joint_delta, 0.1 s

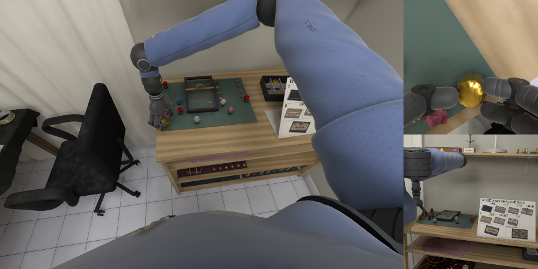R joints 95 7 -112 99 -69 2 40, 667 130 41, 0 0 -100, -79 61 0, 24, tips 0 -25 158, 15 22 160, -15 22 160. Torso joints 704. Base. Head -6 57. Camera 127 -10 716, 54 -6 -84, -10 -99 0

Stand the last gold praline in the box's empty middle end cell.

R509503507507493507504485t500505498i500496499m500497498 B500500500 E501500
